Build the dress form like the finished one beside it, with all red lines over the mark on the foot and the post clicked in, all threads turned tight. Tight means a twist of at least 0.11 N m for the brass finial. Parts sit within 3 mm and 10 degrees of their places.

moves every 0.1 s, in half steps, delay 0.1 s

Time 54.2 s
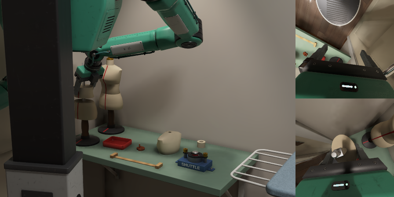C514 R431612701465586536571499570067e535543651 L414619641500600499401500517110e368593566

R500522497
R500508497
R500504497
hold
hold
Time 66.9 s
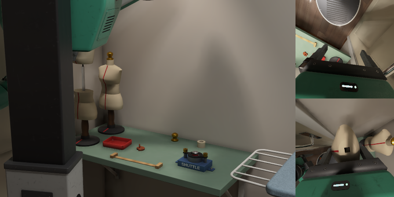C514 R429574699460588528554498584086e531484664 L414619641500600499401500517110e367592566

R501526498
R500532497
R500544497
R503556497
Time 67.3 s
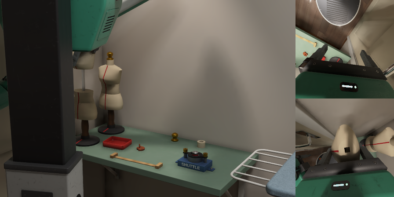C514 R429580699460587528554498584086e530488665 L414619641500600499401500517110e367592566

R500568497
R500574497
R501566496
R503548497
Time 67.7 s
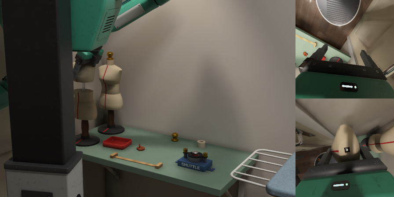C514 R429595699460588528554498584086e528499665 L414619641500600499401500517110e367592566

R501530496
R500520497
R500510497
hold
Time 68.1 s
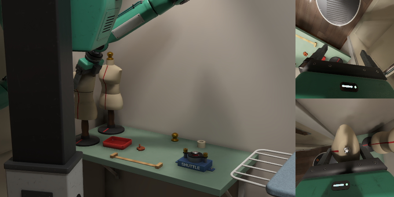C514 R429603699460587528554498584086e527505665 L414619641500600499401500517110e367592566

hold
R501502498500500500518
hold
hold
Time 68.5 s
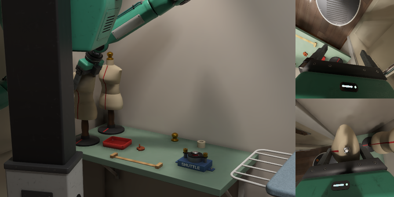C514 R429603699460587528554498584094e527505665 L414619641500600499401500517110e367592566

hold
hold
hold
R500498497
R501494496
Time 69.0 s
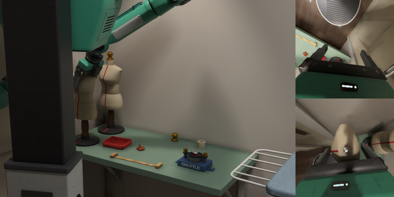C514 R429604699460587528554498584104e527506665 L414619641500600499401500517110e367592566

R511474491
R521452484
R528438479
R534436476
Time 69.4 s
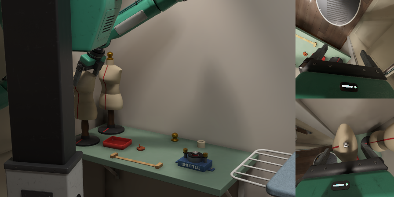C514 R432597697460587528554498584104e530502665 L413619641500600499401500517110e367592566

R549460473500506500500
R567492471498514499500
R584522472497524500500
R595540476499532502461
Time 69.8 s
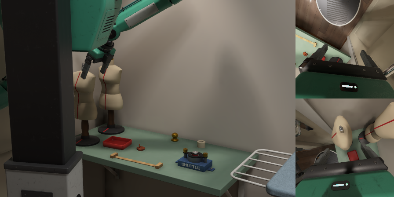C514 R444591692462587530560498580104e542496660 L413619641500600499401500517110e367592566

R598548481500536500500
R598550487500538500500
R596550490500538500500
R597550491498536499500
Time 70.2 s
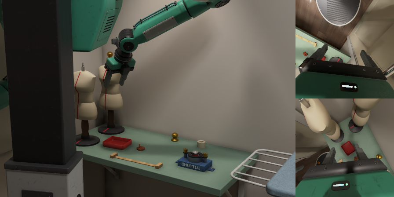C514 R466602689471587539579499561065e558506650 L414619641500600499401500517110e368592566

R597550494498536499500
R598550497498536499500
R598550497498538499500
R598550497498538499500
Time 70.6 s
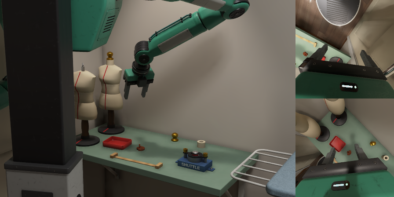C514 R487613688482588544593500537065e570515638 L414619641500600499401500517110e367592566

R598550497498536499500
R599552498497536500500
R596552498497538500500
R596552495498538499500
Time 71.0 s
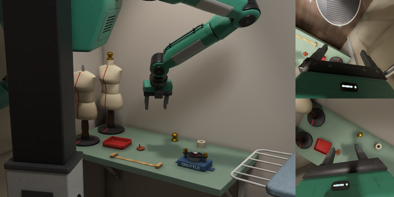C514 R509624688495589545599501510065e577521627 L414619641500600499401500517110e368592566

R595550494498536499500
R594552491498536499500
R594554488498536499500
R590554487498536499500
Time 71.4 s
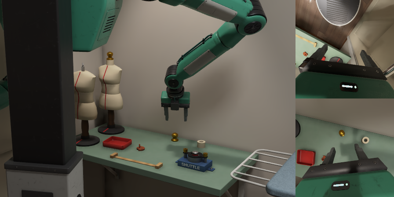C514 R530636686507590543598500483065e580526619 L414619641500600499401500517110e368592566

R587552487498536499500
R578548485497534500500
R563542488500526500500
R545532491500514500500
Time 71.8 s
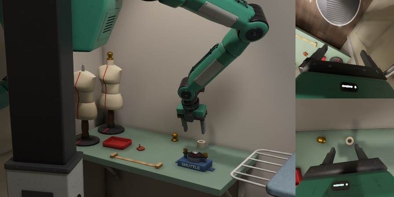C514 R548648684518591538591500458065e581531615 L414619641500600499401500517110e368592566

R522518493500506500500
hold
hold
hold
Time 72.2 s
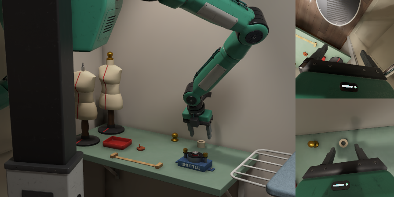C514 R553652683519591538589500454065e581533613 L414619641500600499401500517110e367592566

hold
R497498500
hold
R496496499
R496496499
hold
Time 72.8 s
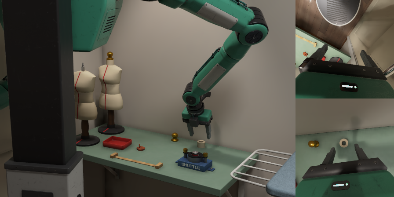C514 R552652684519591538589500454065e581534613 L414619641500600499401500517110e367592566

hold
R499512510
R500528521
R502536523
R504536520
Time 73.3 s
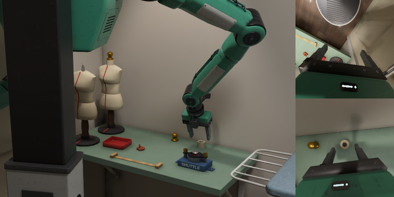C514 R552655686519591538589500454065e579536615 L414619640500600499401500517110e367592566

R504530514
R503522508
R500512503
R500502500
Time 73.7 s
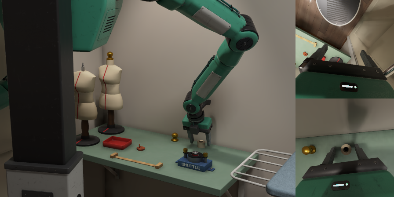C514 R553662690519591538589500454065e574540619 L414619641500600499401500517110e367592566

hold
R498496499500500500460
R498496499500500500460
R498498499501500498460
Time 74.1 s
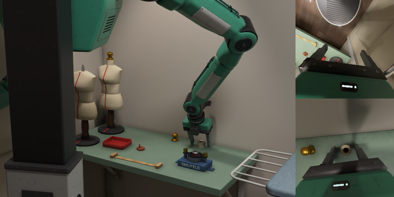C514 R554663690519591538589501454063e574541619 L414619641500600499401500517110e368592566

R498498499501500498460
hold
hold
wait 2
R498478499
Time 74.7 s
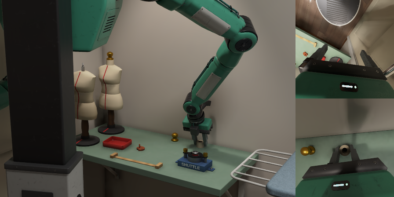C514 R554662690519590538589500454033e574541619 L414619641500600499401500517110e368592566

R496458499
R481448497500498500500
R463450494498494499500
R443446493498490499500e508472509
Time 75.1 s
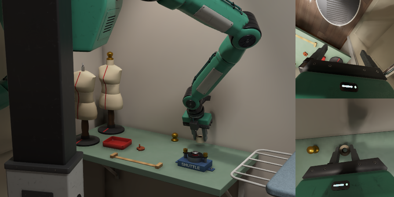C514 R552656690519590538589500455033e577537617 L414619641499600499401500517110e368592566

R424442493500488500500e504474514
R415438495500488500500
R413438494500488500500
R413438494500488500500
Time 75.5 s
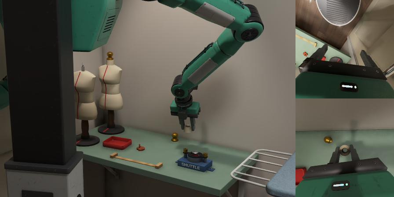C514 R538644688516590539593500462033e578531620 L414619641500600499401500517110e367592566

R412436496500488500500
R410436497499488502500
R412434498499486502500
R413436500500486500500
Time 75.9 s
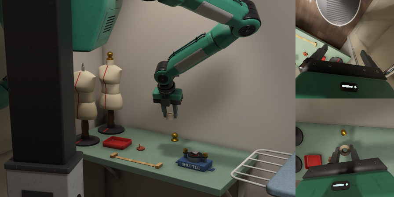C514 R519630688512591541596500471033e577528624 L414619641499600499401500517110e368592566

R414434503500488500500
R414434503500488500500e471480546
R414434503500486500500e467478548
R414434503500486500500e465478547
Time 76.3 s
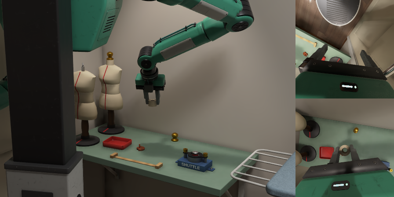C514 R501616688508591542598500480033e572524632 L414619641499600499401500517110e368593566

R412434504500486500500
R414436505500486500500
R413434507500486500500
R413438507500486500500
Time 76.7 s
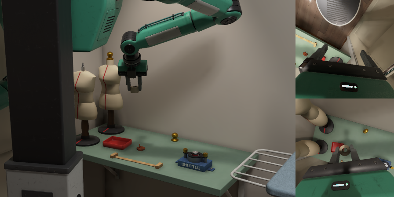C514 R482602689504591542600500491033e564520642 L414619641500600499401500517110e368593566

R411438508500486500500
R410440510500486500500
R407442510500486500500
R407446510500486500500
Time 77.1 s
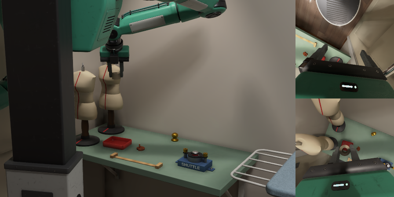C514 R463589691500591542600500501033e552515653 L414619641500600499401500517110e368593566

R407448510500484500500
R409452511502484501500
R414458511502484501500
R427466511499484502500
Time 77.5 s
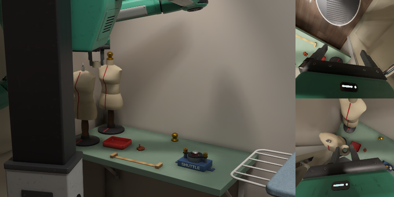C514 R444578694495591542599500513033e537511661 L414619641500600499401500517110e368593566

R447476510499486502500
R472486505502492501500
hold
hold
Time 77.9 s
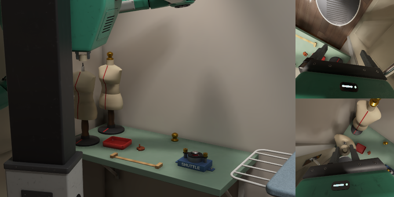C514 R432573696491591541598500522033e528508665 L413619641500600499401500517110e368593566

R503500497500500500500
R500500500
R497504513
R495508525500500503500
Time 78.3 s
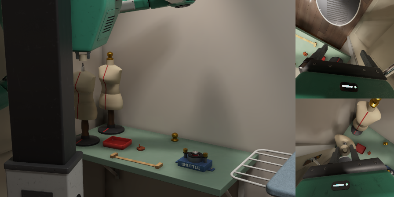C514 R432573696491591541598500522033e528508665 L414619641500600499401500517110e368592566

R496508523
R497506516
R498506509
R500510503
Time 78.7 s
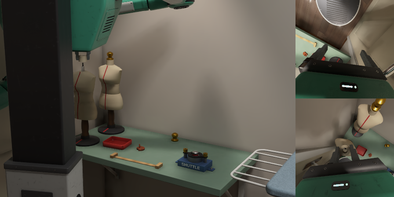C514 R431575701490590541598501522033e527509665 L414619641500600499401500517110e368593566

R500512500
R501514498
R500518497e494506500
R500524497e494508500
